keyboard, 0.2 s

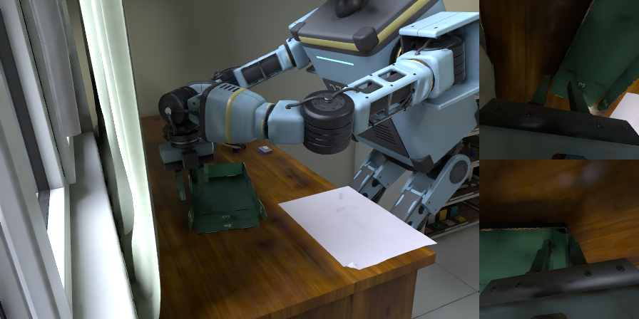R -135 479 1045, -1 100 -1, -33 1 94, 31. L -138 419 832, 1 100 1, 94 -1 34, 34. Base. Camera 492, -2 38 92, 100 6 0

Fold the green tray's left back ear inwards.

R> x1 L> a27 f5 s20
